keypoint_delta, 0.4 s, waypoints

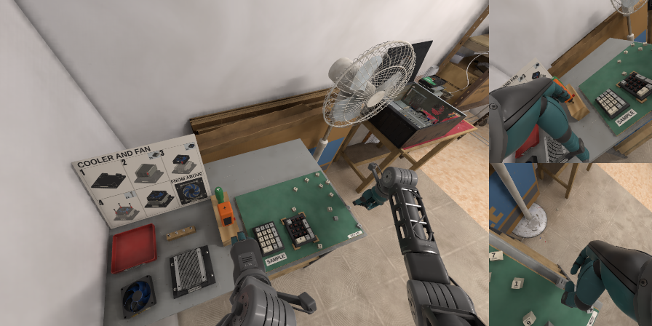R 464 768 341, -60 78 -20, 74 63 25, 7, tips 17 30 106, 18 62 107, 6 43 74, -10 40 65. L 16 552 88, 0 100 0, 23 0 -97, 96, tips 15 12 123, 21 -106 124, 4 -106 125, -13 -107 122. Base. Camera 799, 0 81 59, 100 0 0

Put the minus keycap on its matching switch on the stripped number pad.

R500501500497496500504502502t500497500i499504501m500500500r500500501
